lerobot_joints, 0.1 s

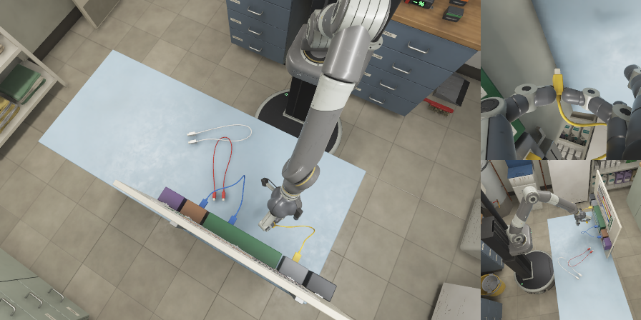R joints -24 34 -13 104 -7 16 -143, 720 125 175, 50 -1 -87, -80 40 -46, 6, tips 0 -18 158, 30 95 176, 0 11 159, -30 95 176. Torso joints 789. Base. Camera 822 112 1162, -25 -19 -95, -46 88 -6
{"j1.pos": -24.0, "j2.pos": 33.5, "j3.pos": -13.0, "j4.pos": 104.5, "j5.pos": -6.7, "j6.pos": 16.1, "j7.pos": -143.2, "grip.pos": 4, "thumb_x.pos": 0.0, "thumb_y.pos": -18.4, "thumb_z.pos": 158.1, "index_x.pos": 30.3, "index_y.pos": 94.9, "index_z.pos": 176.0, "middle_x.pos": 0.0, "middle_y.pos": 11.2, "middle_z.pos": 159.1, "ring_x.pos": -30.3, "ring_y.pos": 95.0, "ring_z.pos": 176.0, "t1.pos": 789.0, "forward.pos": 0.0, "left.pos": 0.0, "turn_left.pos": 0.0}

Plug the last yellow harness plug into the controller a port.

{"j1.pos": -18.1, "j2.pos": 29.7, "j3.pos": -7.2, "j4.pos": 108.6, "j5.pos": -7.2, "j6.pos": 6.5, "j7.pos": -146.8, "grip.pos": 0, "thumb_x.pos": 0.0, "thumb_y.pos": -4.6, "thumb_z.pos": 149.9, "index_x.pos": 30.3, "index_y.pos": 94.6, "index_z.pos": 176.1, "middle_x.pos": 0.0, "middle_y.pos": -7.7, "middle_z.pos": 148.6, "ring_x.pos": -30.3, "ring_y.pos": 94.7, "ring_z.pos": 176.2, "t1.pos": 789.0, "forward.pos": 0.1, "left.pos": 0.0, "turn_left.pos": 0.0}
